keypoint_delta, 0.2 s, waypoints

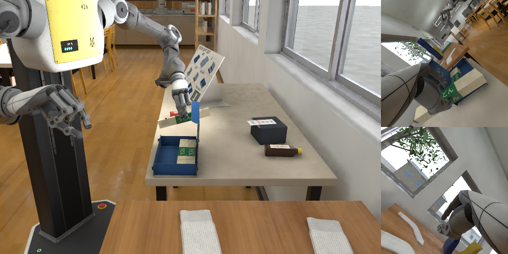R -230 270 638, 71 64 -27, 66 -75 -4, 5, tips 16 35 134, 17 65 136, 7 47 81, -11 44 71. L -28 460 1235, 25 90 -34, -5 37 93, 26, tips 15 -30 134, 26 -72 135, 7 -72 135, -11 -46 60. Base. Camera 573, 0 39 92, 100 0 0

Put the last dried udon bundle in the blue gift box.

R501500501501497498496504498t500501500i500500500m500500500r500500500 L463495435499496485527502524t500478493i499510497m499510496r500501501 B500500500
